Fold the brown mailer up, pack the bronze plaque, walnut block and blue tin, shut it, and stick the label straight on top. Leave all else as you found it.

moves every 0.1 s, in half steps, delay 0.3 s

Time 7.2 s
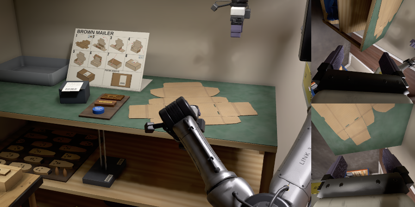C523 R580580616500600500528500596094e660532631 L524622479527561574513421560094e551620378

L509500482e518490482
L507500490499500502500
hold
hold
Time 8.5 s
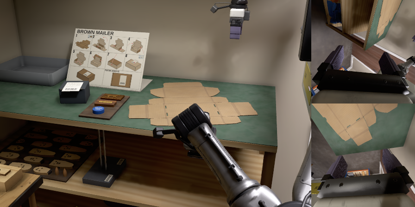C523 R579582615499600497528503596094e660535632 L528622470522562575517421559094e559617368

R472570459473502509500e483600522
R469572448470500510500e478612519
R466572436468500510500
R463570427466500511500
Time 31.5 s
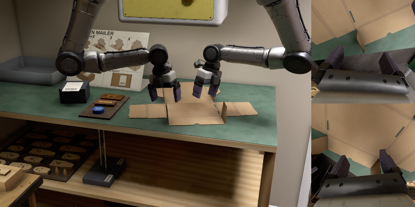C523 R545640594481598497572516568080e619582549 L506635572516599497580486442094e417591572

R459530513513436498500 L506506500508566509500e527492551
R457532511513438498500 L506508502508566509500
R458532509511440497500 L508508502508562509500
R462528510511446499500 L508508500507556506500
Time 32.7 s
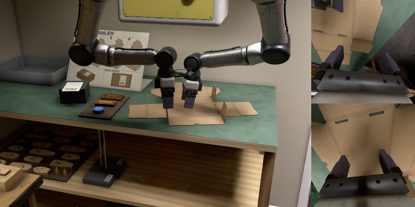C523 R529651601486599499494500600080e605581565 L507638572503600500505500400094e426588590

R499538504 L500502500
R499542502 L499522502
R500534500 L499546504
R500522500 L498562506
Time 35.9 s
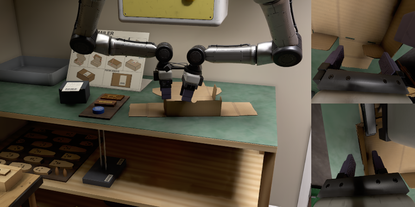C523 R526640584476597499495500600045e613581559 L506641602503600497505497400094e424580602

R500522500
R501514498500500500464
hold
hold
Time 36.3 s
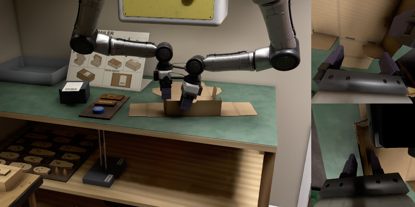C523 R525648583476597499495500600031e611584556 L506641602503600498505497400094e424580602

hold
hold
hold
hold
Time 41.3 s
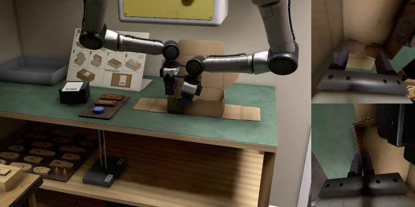C523 R526649590476597506523500597020e609587553 L513641613503600500476501403070e432577609

R510450495498506499500
R528408496497516497476
R569414499495532496500e563468489
R605452503493546496500
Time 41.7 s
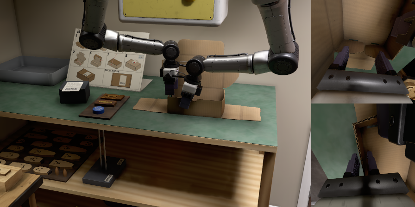C523 R526649590476597506523500597024e609587553 L513641613503600500476501403070e432577609

R632484505491552493500
R636498506491552493500
R638504506491552495500
R637506508491552495500
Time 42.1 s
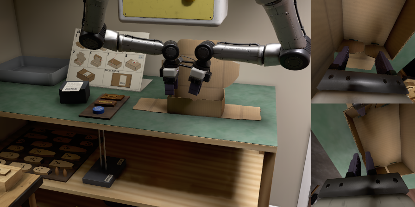C523 R538634590479598507542502591012e620581550 L513641613503600500477501403070e432577609

R637506508491552493500
R634510505491552493500
R625522500491556493500
R612536495491560493500e527476464
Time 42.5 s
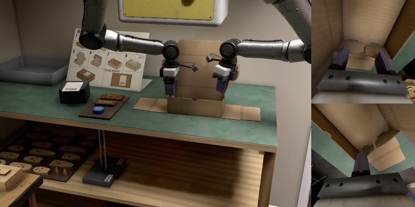C523 R570634592487599508576505565000e638571535 L513641613503600500477501403070e432577609

R595550488491564493500
R583556486491564493500
R571560483490562493500
R561556482491556493500
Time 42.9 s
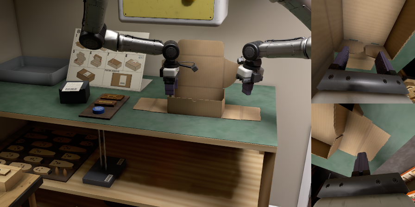C523 R592637592493600506594504535000e643567528 L513641613503600500477501403070e432577609

R542540485495540496500
R521522492497520497500
R505508495498506499500
hold
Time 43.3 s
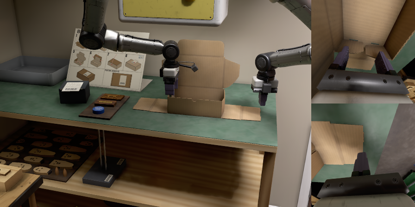C523 R608649590499600501600501492000e643568524 L513641613503600500477501403070e432577609

R501500496500500500500
hold
hold
hold
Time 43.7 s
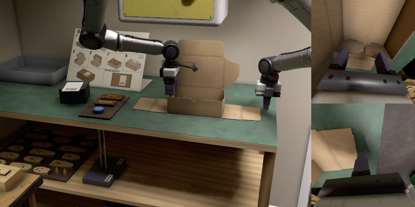C523 R611652589500600500598500482000e642569523 L513641613503600500477501403070e432577609

R498502493
R498502491
hold
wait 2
Re495508495
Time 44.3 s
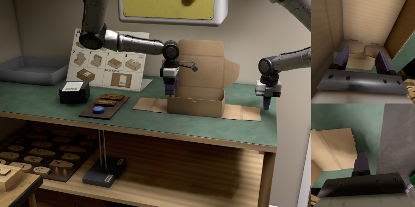C523 R611652589500600500598500482000e643569523 L513641613503600500477501403070e432577609

Re485522481
Re473534471
Re466538467
Re461540468
Re459542469
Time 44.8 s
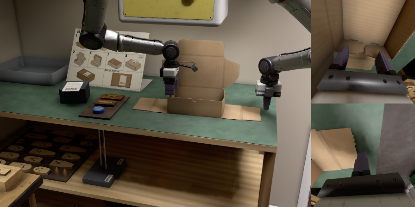C523 R611651589500600500598500482000e641571521 L513641613503600500477501403070e432577609

Re454542470
Re452542472
Re447542474
Re442542477
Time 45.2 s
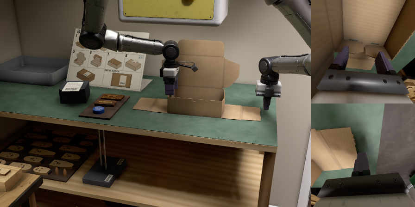C523 R611652589500600500598500483000e634579515 L513641613503600500477501403070e432577609

R499502496e451532484
Re473516492
hold
hold
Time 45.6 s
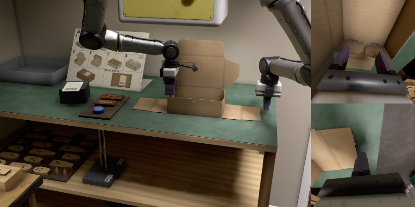C523 R611651589500600500598500483000e623587509 L513641613503600500477501403070e432577609

hold
R498520493500502500500
R495538490
R493542490500502500500
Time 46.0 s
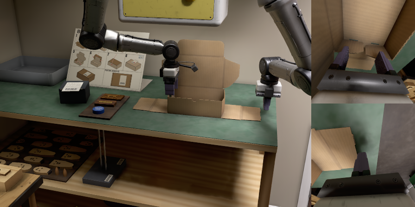C523 R611652589500600500598500483000e620589509 L513641613503600500477501403070e432577609

R495530495
R492516498
R486506498
R486502498
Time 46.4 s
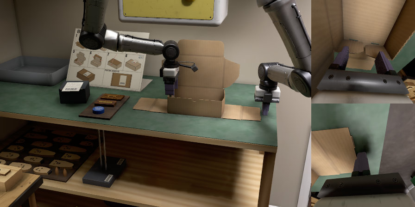C523 R610658588500600500598500481000e617591509 L513641613503600500477501403070e432577609

R490502497
R492502498
R492500498
R492494498506500500500
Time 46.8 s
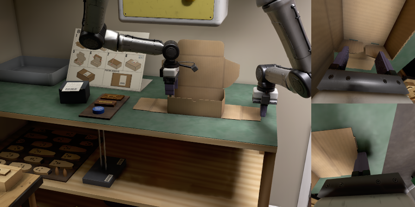C523 R608659588500600500598500481000e616591509 L513641613503600500477501403070e432577609

R492486498515500498500
R490480497526498497500
R490480497532498499500
R488480499535500502500
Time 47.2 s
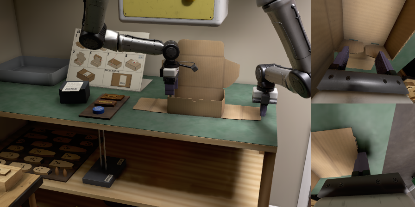C523 R608658589502600503598499480000e616591509 L513641613503600500477501403070e432577609

R486478498535502508500
R484476499529510517500
R482474499520516524500
R479472500516516532500
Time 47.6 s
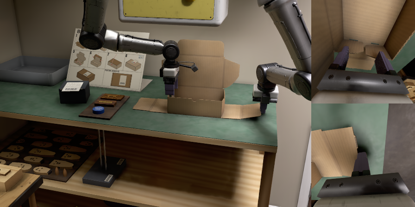C523 R607654589503597525598502480000e616590500 L513641613503600500477501403070e432577609

R477468500512510537500
R475470501511504541500
R475470501511500541500
R475470501511500541500
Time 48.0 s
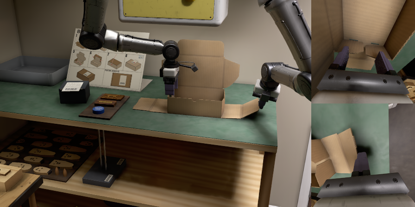C523 R604648589491592539594521472000e616588492 L513641613503600500477501403070e432577609

R475470501510500538500
R472474502504494538500
R468476503497486539540
R472480502493480538540
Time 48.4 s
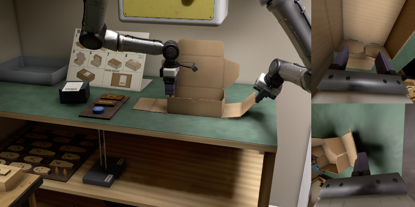C523 R600642590467582546584548474000e620585490 L513641613503600500477501403070e432577609

R475488499490476535540
R473500501489476532540
R465508505491480531540
R472508502494488521540
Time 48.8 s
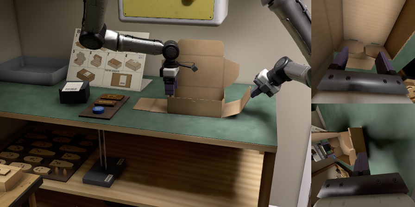C523 R595637592442571540571568481000e623584493 L513641613503600500477501403072e432577609

R488506499497496510540
R499502496499500502540 L496526486
R499502496500500500540
R499500496499500498532
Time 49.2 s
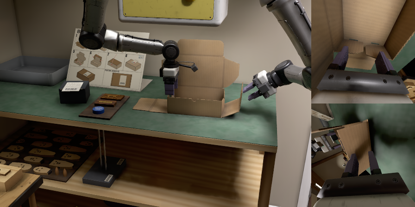C523 R589637593426561528560579486033e623586501 L513641613503600500477501403072e432577609

R499502496
hold
hold
hold
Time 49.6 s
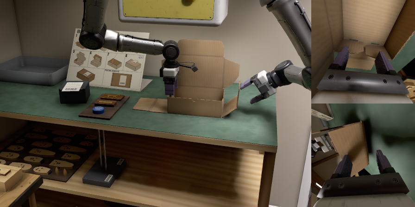C523 R589638593426561528560579485069e623586501 L513641613503600500477501403070e432577609

R494502498499498502500
R465502505497492512500
R434500512492486521500
R416502516495488517500
R416504516497494510500
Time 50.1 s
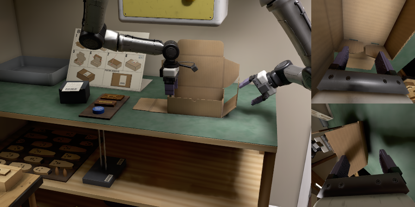C523 R589638593426561528560579486079e623586501 L513641613503600500477501403070e432577609

R417506514500500506500
R423504513501500504493
R448508508498500491500
R475510501494500471489
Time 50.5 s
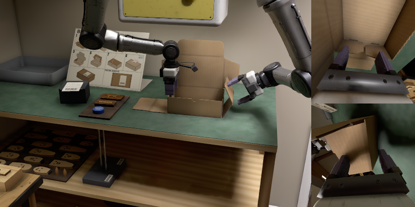C523 R575638597418553520552585487079e617591508 L513641613503600500477501403070e432577609

R490514497491500460500
R494514498491500460484
R495518496491500460500
R495518496491500460494e491506518
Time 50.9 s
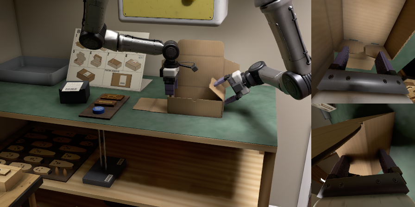C523 R563639599421559519557581486079e612593511 L513641613503600500477501403070e432577609

R495520496491500460500
R495520496490500462492
R499522496491500460500
R497524495491500460494
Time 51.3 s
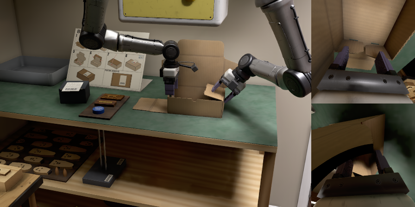C523 R563642600444582514580557481058e612594516 L513641613503600500477501403070e432577609

R499528496490500462500
R500532494490500462500
R510536493490500462500
R522534490492500464500
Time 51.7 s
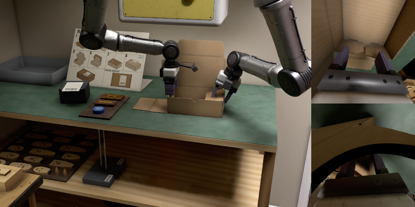C523 R563645600467594509591534478046e610594520 L513641613503600500477501403070e432577609

R526524489493502473500
R520512489494500484460
R512504493496500493500
hold
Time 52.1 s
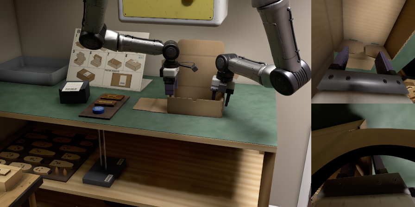C523 R565652599495600502597505476046e606596526 L513641613503600500477501403070e432577609

R502502494
hold
hold
hold
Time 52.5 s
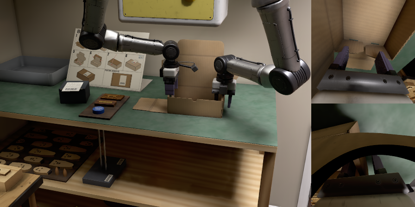C523 R567653599499600500597501476039e606596527 L513641613503600500477501403070e432577609

hold
hold
hold
R499506496500502500500
